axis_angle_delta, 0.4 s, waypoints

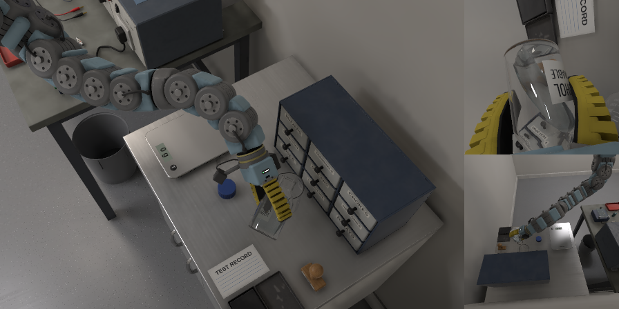R 519 -633 130, -3 -77 -63, -5 63 -77, 66. Camera 244 -932 1072, 25 44 -86, 86 -51 -2

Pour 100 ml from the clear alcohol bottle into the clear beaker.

position: 0.0 0.1 -1.2; rotation: -0.49 0.87 0.01 14.3; gripper: 5.6
